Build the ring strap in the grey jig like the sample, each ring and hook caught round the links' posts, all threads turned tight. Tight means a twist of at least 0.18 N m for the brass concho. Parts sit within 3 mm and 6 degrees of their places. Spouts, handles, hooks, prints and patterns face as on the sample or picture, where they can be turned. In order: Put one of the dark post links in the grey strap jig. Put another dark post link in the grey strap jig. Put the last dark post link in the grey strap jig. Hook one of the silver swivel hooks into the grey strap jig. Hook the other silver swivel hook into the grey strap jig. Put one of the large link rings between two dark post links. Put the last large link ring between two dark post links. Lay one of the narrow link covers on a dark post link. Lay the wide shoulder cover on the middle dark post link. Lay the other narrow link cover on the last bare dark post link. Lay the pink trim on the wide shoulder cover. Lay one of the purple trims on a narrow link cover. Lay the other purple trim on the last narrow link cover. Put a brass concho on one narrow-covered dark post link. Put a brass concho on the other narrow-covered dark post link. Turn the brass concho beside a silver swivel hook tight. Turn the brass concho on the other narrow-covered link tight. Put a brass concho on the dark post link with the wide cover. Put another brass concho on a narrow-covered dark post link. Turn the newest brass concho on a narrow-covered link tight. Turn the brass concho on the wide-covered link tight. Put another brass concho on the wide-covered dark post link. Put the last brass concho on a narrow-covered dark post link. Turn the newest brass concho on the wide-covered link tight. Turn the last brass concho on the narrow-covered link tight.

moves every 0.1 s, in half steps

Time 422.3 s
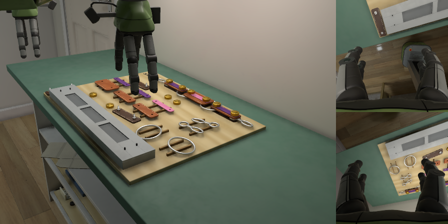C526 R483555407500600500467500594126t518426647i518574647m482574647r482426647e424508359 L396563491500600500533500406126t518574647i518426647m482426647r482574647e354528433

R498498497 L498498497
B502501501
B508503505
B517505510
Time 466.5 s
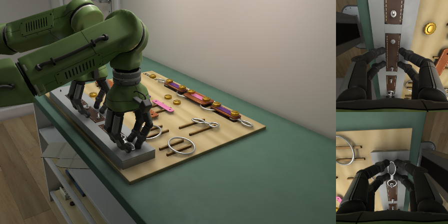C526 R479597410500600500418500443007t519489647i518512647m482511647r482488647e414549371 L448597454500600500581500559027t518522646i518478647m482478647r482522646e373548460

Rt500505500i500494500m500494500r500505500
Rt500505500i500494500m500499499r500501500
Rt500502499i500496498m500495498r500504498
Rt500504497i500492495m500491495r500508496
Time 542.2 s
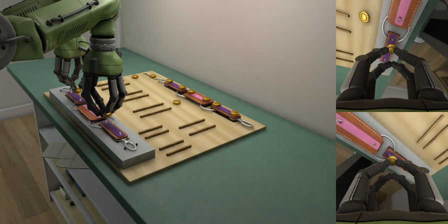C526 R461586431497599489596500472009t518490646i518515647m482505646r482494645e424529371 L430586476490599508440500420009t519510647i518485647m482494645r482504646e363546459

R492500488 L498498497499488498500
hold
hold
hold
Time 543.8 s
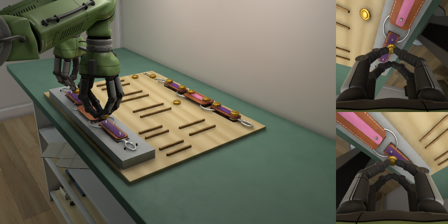C526 R459587429498599488598500480009t518490646i518515647m482505646r482494645e423528369 L429586475490599507447500415009t519510647i518485647m482494645r482504646e362545459

R500504507500492500500 L505504494500488500500
R502508513500486500500 L509508489501476502500
R502512513500488500500 L509510489501476502500
R501510509501492502500 L507510493500484500500
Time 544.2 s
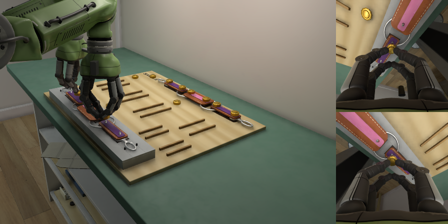C526 R460588431499599488599500487009t518490646i518515647m482505646r482494645e424529371 L431588473489599506457500410009t519510647i518485647m482494645r482504646e365546459

R502510506501494502500 L504512495499488498500
R501510504502494499500 L502510496499490498500
R499508503 L501506497
L499504498500498500500
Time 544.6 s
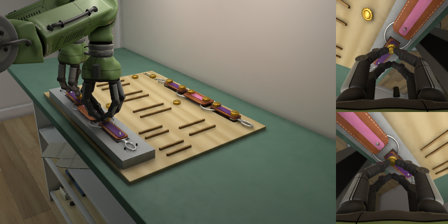C526 R460590432499599488600500491009t518490646i518515647m482505646r482494645e425530372 L432590473489599505463500407009t519510647i518485647m482494645r482504646e365548459

R499504498 L499506498
R499506498
L500504500
R498502501 L500504500
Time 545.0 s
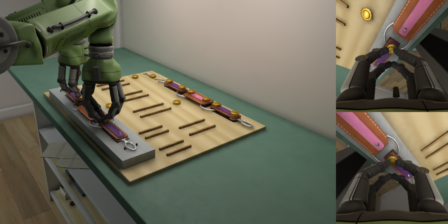C526 R460591432499599488600500491009t518490646i518515647m482505646r482494645e425530371 L432591473489599505464500407009t519510647i518485647m482494645r482504646e365549459

R498502501
L499500498
hold
hold
hold
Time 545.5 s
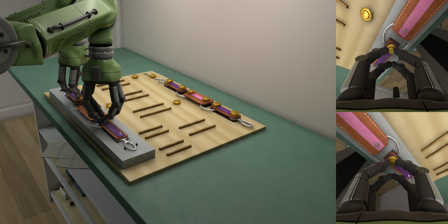C526 R460592432499599488600500491009t518490646i518515647m482505646r482494645e425530372 L432591473489599505464500407009t519510647i518485647m482494645r482504646e365549459

R496500501500524500500 L499500503500524500500
R493500500498550501500 L502500506500552500500
R491500504498582501500 L506500508500584500500
R488500508500606500500 L507500510500608500500
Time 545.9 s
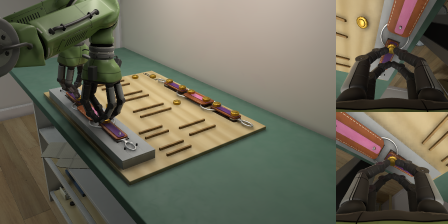C526 R459592433495599489591500459009t518490646i518515646m482505646r482494645e425532372 L432591474491599508435500424009t519510647i518485647m482494645r482504646e364548459

R488500511500618500500 L511500509500620500500
R491502511501618502500 L513500508500622500500
R494500512501620502500 L514500503500622500500
R496500515500620500500 L514500500500622500500
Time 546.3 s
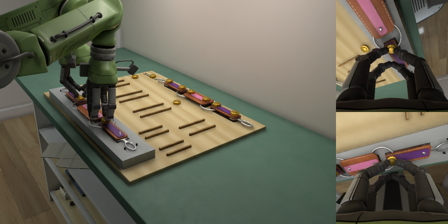C526 R457592435488599497530501405009t518490647i518515646m482505646r482494645e424537372 L435591475500599512400500501009t519510647i518485647m482494645r482504646e361548459

R499500516500620500500 L515500497500622500500
R503500515500620500500 L513500494500622500500
R506500513501620502500 L510500490500622500500
R508500512500620500500 L509500489500620500500
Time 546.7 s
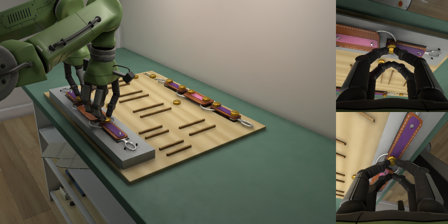C526 R457592438490599507448500415009t518490646i518515646m482505646r482494645e423542370 L438591474509599507436500577009t519510647i518485647m482494645r482504646e359547458

R511500509500620500500 L506500488502622499500
R512500506500620500500 L503500486502622499500
R514500503501620502500 L499500484500622500500
R514500500501620502500 L497500485500622500500
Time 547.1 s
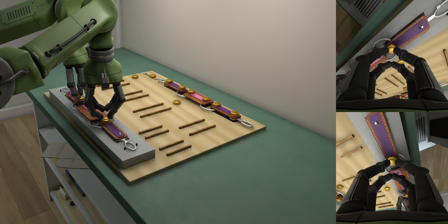C526 R460592440498599512401500484009t518490646i518515646m482505646r482494645e422545368 L439591471512599498518500598009t519510647i518485647m482494645r482504646e358545458

R515502497500620500500 L494500485500622500500
R513502494500620500500 L491500487502624499500
R510500490500620500500 L488500489500622500500
R509500489498622501500 L487500492500624500500
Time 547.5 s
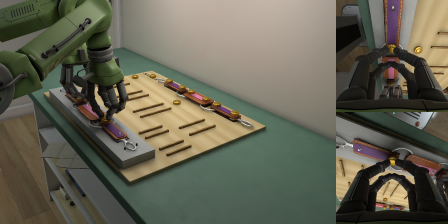C526 R463592439507599511417500555009t518490646i518515646m482505646r482494645e422547367 L438591468507599490581500559009t519510647i518485647m482494645r482504646e360542458

R506502488498620501500 L485500496500622500500
R504500485500620500500 L484500499500622500500
R500500486500620500500 L484500501500622500500
R497500485500620500500 L486500505499624498500
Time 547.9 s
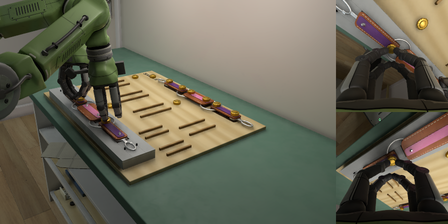C526 R465592436512599500499500600009t518490646i518515646m482505646r482494645e424549369 L434592468495599489594501465009t519510647i518485647m482494645r482504646e363538458

R495500486500618500500 L486500507499622498500
R491500487500620500500 L488500511500622500500
R489500491500620500500 L491500511500622500500
R487500492500616500500 L495500513500620500500
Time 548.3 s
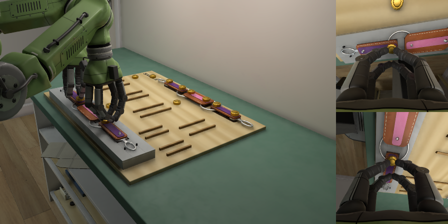C526 R463592433509599492567500574009t518490646i518515646m482505646r482494645e425550372 L432592469489599495544501410009t519510647i518485647m482494645r482504646e363533459

R489500495500596500500 L496500512500600500500
R491500497500572500500i500484493e502504506 L498500508500572500500r500486493e498472501
R494500499500540500500t500507496i500488495m500492495r500508496 L499500506500540500500t500492496i500514494m500508496r500492496
R497500499500516500500t500499499i500496498m500503499r500497499 L499498503500518500500t500501498i500505497m500498499r500504499
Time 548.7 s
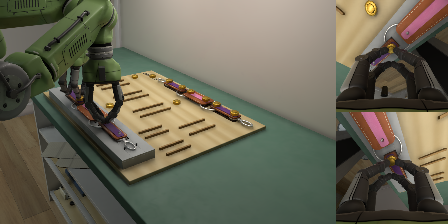C526 R461592432503599488598500519009t518490646i518515646m482505646r482494645e426550374 L431592472488599503480500402009t519510647i518485647m482493646r482505646e363528459

Rt500494500i500502500m500511501r500490501 L500498500t500507500i500498499m500490501r500512501
Rt501493500i500503500m500511501r500489501 Lt500507500i500497500m500490501r500512501
R499498498500500500500t501494501i500504501
Rt500498501r500496501
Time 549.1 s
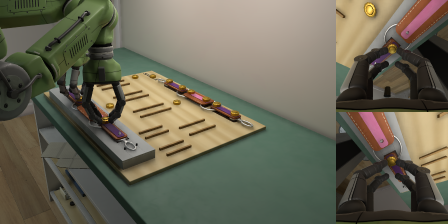C526 R461592432502599488598500517018t519483646i518517646m482515646r482484646e426550374 L432591472488599503477500403017t519517647i518484647m482484646r482516646e363528459

Ri500501500
R500500500500496500500 L499498498500496500500
R502498499500476500500 L499498496499476498500
R504496499500450500500 L500498493499450498500
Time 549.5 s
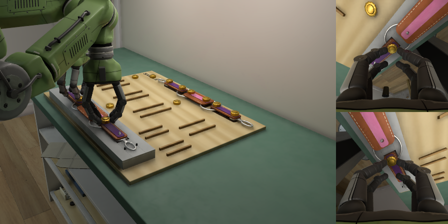C526 R461592432503599488597500523019t518483647i518518646m482517646r482482647e426550374 L432591472488599502484500401019t519518647i518483647m482483646r482517647e363528459

R507496503500418500500 L499498488498418501500
R510498508500394500500 L500498486498394501500
R511500509500384500500 L504500485500384500500
R510500510500380500500 L508500487500380500500
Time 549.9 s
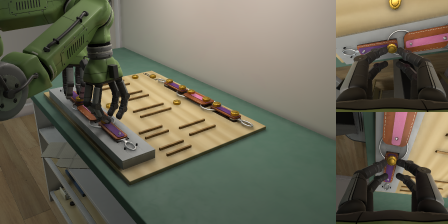C526 R463591433509599492568500573019t518483647i518518646m482517646r482482647e425550372 L432591469489599495541500409019t519518647i518483647m482483646r482517647e363532459

R506500513500380500500 L510500490500380500500
R503498515500380500500 L512500492500380500500
R497498514500380500500 L513500494500380500500
R495498513502380499500 L513500498500378500500
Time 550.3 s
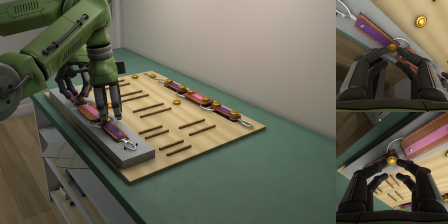C526 R465591437512599502478500598019t518483647i518518646m482517646r482482647e424549369 L435591467498599488598500481019t519518647i518483647m482483646r482517647e361537458

R492500513502380499500 L513498501500378500500
R491500511500380500500 L512498504500380500500
R487500509500382500500 L512500506498380501500
R485500506500380500500 L511500509498380501500
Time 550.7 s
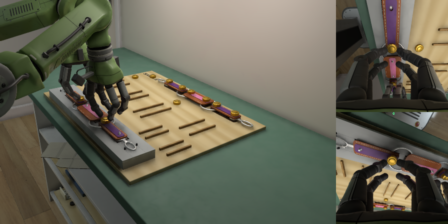C526 R462591440506599511412500548019t518483647i518518646m482517646r482482647e422548368 L438591468508599490578500562019t519518647i518483647m482483646r482517647e359542458

R485498503500380500500 L508500512501380502500
R486498500500380500500 L506500513501380502500
R485498496500380500500 L502500513500380500500
R485500493500380500500 L500498514500378500500
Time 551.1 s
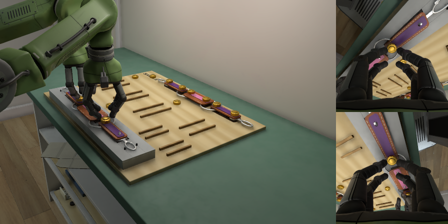C526 R459591440496599511406500465019t518483647i518518646m482517646r482482647e422546369 L440591471512599499504500600019t519518647i518483647m482483646r482517647e358545458

R486500490500380500500 L496500515500378500500
R489500488500380500500 L492500513500380500500
R493500486502378499500 L491500511500380500500
R495502486503378501500 L488502508500380500500
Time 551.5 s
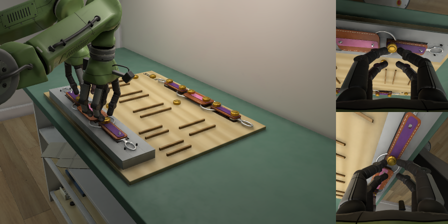C526 R457591438489599505455500411019t518483647i518518646m482517646r482482647e423542371 L439591474509599508435500576019t519518647i518483647m482483646r482517647e359546459

R497504485500380500500 L485504506500380500500
R501504484500380500500 L483504504500380500500
R504502485500380500500 L486502500500380500500
R508500487500380500500 L485500496500380500500
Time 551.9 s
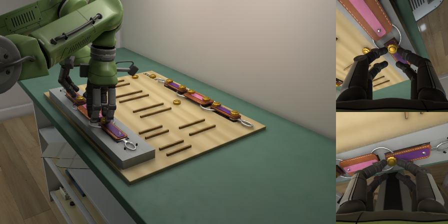C526 R457592434489599494549500413019t518483647i518518646m482517646r482482647e425538372 L435592475499599512401500489019t519518647i518483647m482483646r482517647e361548459

R509500489502380499500 L485498493500380500500
R510500490502384499500t500504499i500498500m500498500r500503499 L485500493500384500500t500497500i500503500m500502500r500497500
R510498493500404500500t500502499i500496500m500496500r500506499 L490500492500404500500t500495500i500505500m500504500r500495500
R507498495500428500500i500496500r500505500 L493500493498430501500t500495500i500505500m500504500r500495500
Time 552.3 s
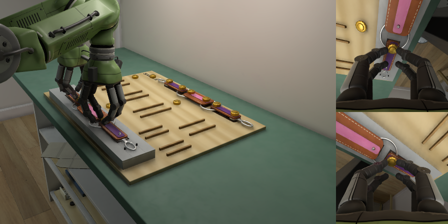C526 R460592432497599488596500474015t518485647i518516646m482515646r482485646e425534372 L432592474491599508439500421014t519515647i518485647m482485646r482515647e364549459

R503500498500462500500i500495500m500496500r500504500 L497500495498464501500t500495500i500506500m500504500r500495500
Ri500495500m500496500r500504500 L499500498t500495500i500506500m500504500r500495500
R498500501500502500500t500499500i500495500m500496500r500505500 Lt499500500i500506500m500504500r500495500
Ri500494499m500496500 Lt500500499i500507499m500505500r500495500
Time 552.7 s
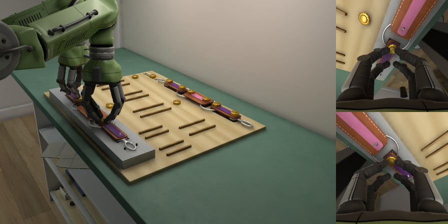C526 R460592432499599488600500490013t518485646i518514647m482511646r482489646e425533372 L432592473489599505453500412008t519512647i518488648m482489646r482510647e365549459

Ri500494499m500496500r500504500 Li500508499m500505500r500495500
Ri500493499m500496500r500505500 Li500505499m500505500r500496500
Rm500496500 Lt500497499i500507497m500502499r500497498
R496502498i500493499m500496500r500503500 Lt500493497i500512494m500508496r500491495
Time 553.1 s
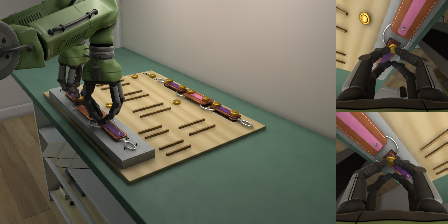C526 R461592432499599488599500489012t518484646i518512648m482508647r482494647e425533372 L432591473490599505453500412007t519513647i518489648m482493647r482506647e365549459

R496502498500504500500i500492499 L496504498500508500500t500492497i500514494m500509495r500490495
R492502498498524501500t500502499i500493497m500495497r500506497 L498502501500528500500t500492497i500515493m500510495r500490495
R488504501499552503500t500507498i500487494m500489494r500512494 L501502502501554502500t500492497i500516493m500511495r500489495
R485504503499584503500t500510496i500481490m500483491r500518490 L506502505501586502500t500492497i500518492m500512494r500487494
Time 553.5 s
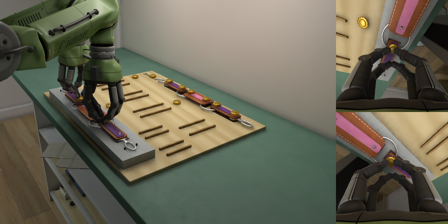C526 R460592432497599489596500472009t518486645i518511648m482506647r482495647e425534372 L433591474491599507438500422005t519511646i518489648m482494646r482505646e365549459

R482502505501610502500t500509497 L509502506500610500500t500494498i500515494m500509496r500490496
R481502508499622503500t500505498 L511504505500624500500t500493497i500516492m500510495r500489495
R484502511499624503500 L511504502500626500500t500496498i500512495m500506497r500493497
R486502515499626503500 L512504499500626500500
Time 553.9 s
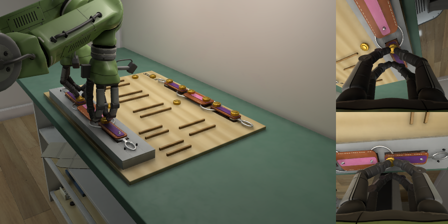C526 R458592434489599495546500411003t518491644i518511647m482506646r482495646e424538372 L436592475499599512400500491005t519511646i518489648m482493646r482505646e362548459

R490502517498626501500 L511504498500626500500
R494502519499624503500 L509502496500628500500t499494498i500514494m500509496r500491496
R499504520501624502500 L509502492500628500500t499493498i500516493m500510495r500489495
R504504519501626502500 L508504490502628499500i500517492m500512495r500488494
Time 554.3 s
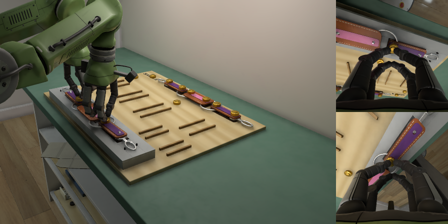C526 R457592436488599503471500404003t518491644i518511647m482506646r482495646e423543370 L438592474507599509422500563005t519510645i518489648m482493646r482505646e359547459

R508502519501626502500 L506504488502626499500t500492497i500518491m500513494r500487493
R511502516501626502500 L504504488500626500500t500491496i500520490m500514493r500486492
R513502513500626500500t500500501i500487494m500489495r500512495 L501504487499626498500
R516502509500624500500t500498501i500490496m500492497r500509497 L498504489499626498500
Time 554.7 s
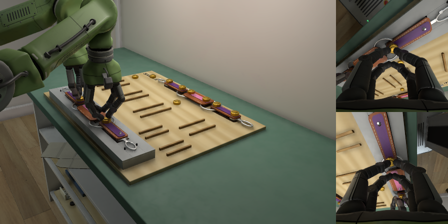C526 R459592439497599511404500472004t518491644i518510647m482506646r482495646e422546369 L439592470512599499511500599004t519510645i518490648m482493646r482504645e358546458

R518504505501624502500 L495504489500626500500t500492497i500518491m500512494r500488494
R519504499501626502500 L492504488500626500500i500519491m500514494r500487494
R518504495500626500500 L492504491499626498500t500491496i500520490m500514493r500486493
R516504491500626500500e503508501 L488504494499626498500t499494497i500516492m500511495r500490495e508476502
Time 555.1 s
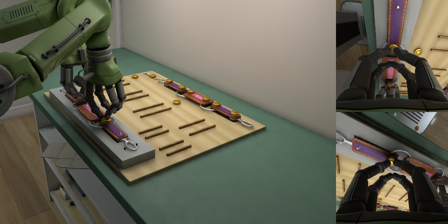C526 R462592439506599510417500556004t518490644i518510647m482507647r482495647e422548368 L437592468506599490583500555004t519509645i518489648m482494646r482505646e360543458

R514504488500626500500e505508504 L488504496500628500500t499497499i500512494m500507497r500493497
R511502485500626500500e506504505 L487504499500626500500t500496499i500514494m500508497r500492497e508486502
R508502483500626500500 L488504501499626498500
R504502481500626500500t500501500i500488495m500489495r500511495 L488504504499626498500t500495498i500516493m500510495r500490495
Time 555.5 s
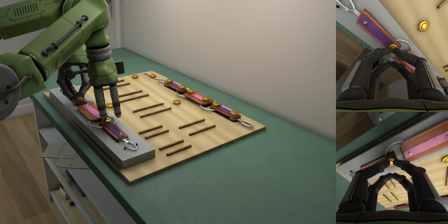C526 R464592437511599501491500600005t518489645i518510647m482507647r482495647e424549369 L434592468497599488596500471004t519508645i518489648m482493646r482505646e362539458

R501502480499626498500t500502499i500487494m500488494r500512494 L489504505500628500500
R496502481497626499500t500503499i500485493m500487493r500513493 L491504508500628500500t500494498i500518492m500512495r500488494
R495504482498626501500t500503498i500484492m500485492r500515492 L494504509498626501500t500493497i500520491m500513494r500487493
R489504484498626501500t500504498i500483492m500484492r500516492 L496504512500626500500t500495498i500518492m500511495r500489495
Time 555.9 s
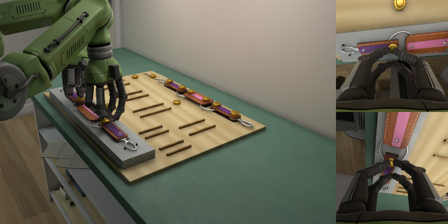C526 R463592434508599492571500570004t518490644i518510647m482506646r482495647e425550372 L432592470489599495538500408004t519508645i518489648m482493646r482505646e363535459

R485504486498622501500t500505498i500482492m500483492r500517491e503504508 L498504511500624500500t500497499i500514494m500508497r500492497e498468501
R485504489498600501500 L498504508500602500500t500496499i500516493m500509496r500491496
R487504492498576501500i500483492m500484492r500516491 L501504504500576500500t500496498r500490495
R489504495498544501500t500501500i500489494m500490494r500510494 L498502501500544500500t500499499i500511495m500505497r500495497
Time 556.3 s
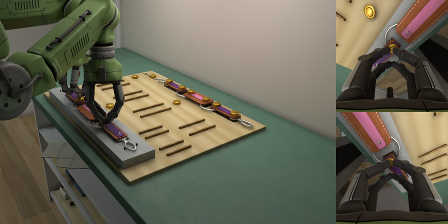C526 R462592433502599489599500512002t518491644i518509647m482506646r482496647e426550374 L432592473489599503473500404004t519508645i518489648m482493646r482505646e363530459

R492504496498520501500t500496502i500499498m500502498r500497498 L499502498498522501500t500504500i500501497m500496499r500505499
Rt500492503i500507500m500510500r500488500 Lt500508502i500495499m500490501r500512501
Rt500491503i500508500m500510501r500488501 Lt500509502i500494499m500490501
Ri500507500 Li500494500
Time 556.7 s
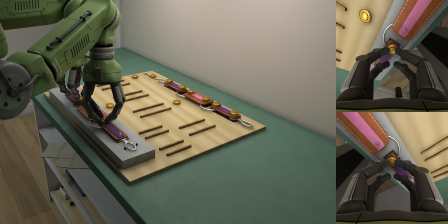C526 R461592432499599488600500498014t518484646i518515646m482513646r482487646e426550374 L432592473489599504460499409014t519515646i518485647m482486646r482514646e363529459

Rm500504501 Li500497500
R499498498500498500500i500501500 L499498498502496499500
R502496499500478500500 L498496497503478501500r500501500
R504496499500452500500i500499500 L495496493501452502500t500499500
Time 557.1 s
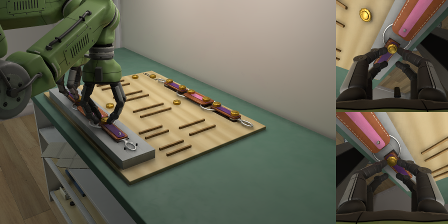C526 R461592432500599488600500504020t518482646i518518646m482517647r482483647e426550374 L432592473489599504465500406019t519518646i518482647m482483646r482517647e363530459

R508496502500422500500 L496496488500422500500
R512498504502400499500 L499498484500398500500
R512498506502388499500 L501500484500386500500
R510500508500386500500 L504500485500384500500
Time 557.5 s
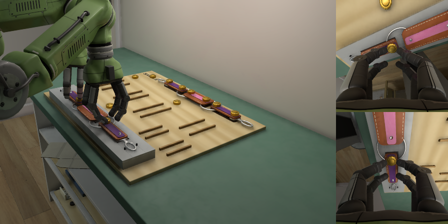C526 R463591433508599491577500564019t518482646i518518646m482517647r482483647e425549372 L432591470488599496530500405018t519517646i518482647m482483646r482517647e363533459

R508500512500384500500 L508500487502384499500
R506500513500386500500 L509500489502384499500
R502498513502386499500 L510500490500384500500
R500498514502386499500 L513500494500384500500
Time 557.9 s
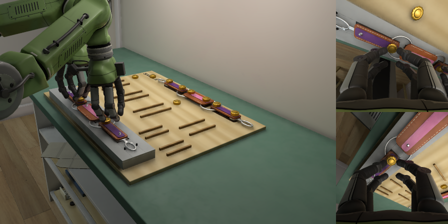C526 R465591435511599498515500599019t518482646i518518646m482517647r482483647e424549370 L433591467494599490586500449018t519517646i518482647m482483646r482517647e362538458

R495500513500386500500 L514500495500384500500
R492500513500386500500 L513500498500384500500
R491500511502384499500 L512498504500384500500
R490500510502384499500 L512498506500384500500
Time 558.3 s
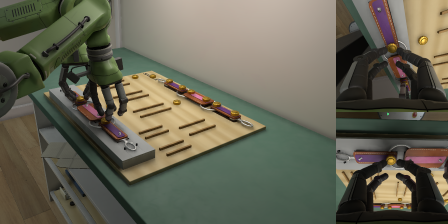C526 R463591439508599509430500571019t518482646i518518646m482517647r482483647e423547368 L437591467504599489592500538018t519517646i518482647m482483646r482517647e360542458

R487500506500384500500 L511500509500384500500
R485498503500386500500 L510500510502384499500
R484498501500386500500 L506500513502384499500
R484500499502384499500 L504500512500382500500
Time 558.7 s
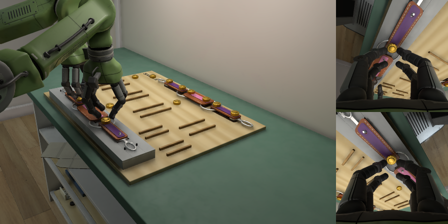C526 R460591440499599512400499497019t518482646i518518646m482517647r482483647e422546368 L439591470511599497534499594018t519517646i518482647m482483646r482517647e358545458

R485500496502384499500 L500500514499384498500
R487500492500386500500 L497500514500384500500
R488500489499384498500 L495500513500384500500
R489500488499384498500 L494500512500384500500
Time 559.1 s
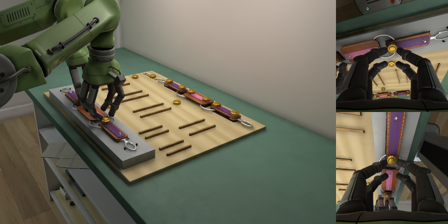C526 R457591439491599508434500425019t518482646i518518646m482517647r482483647e423544370 L439591473511599506454500589018t519517646i518482647m482483646r482517647e358547458

R493500486500384500500 L488498511500382500500
R497498485500384500500 L487498509500382500500
R499498484500384500500 L486500505500384500500
R500500486500384500500 L485500503500384500500
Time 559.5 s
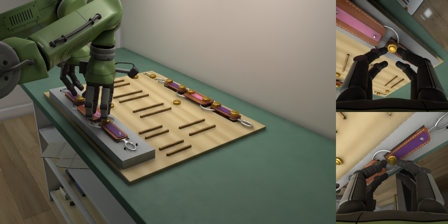C526 R457591436488599498511500401019t518482646i518518646m482517647r482483647e424540372 L437591475503599512403500525018t519517646i518482647m482483646r482517647e361548459

R503502486500384500500 L484502499500384500500
R508502487500386500500 L485502496500386500500
R509504489501384502500 L485504493500384500500
R512504492500388500500 L487504492500388500500
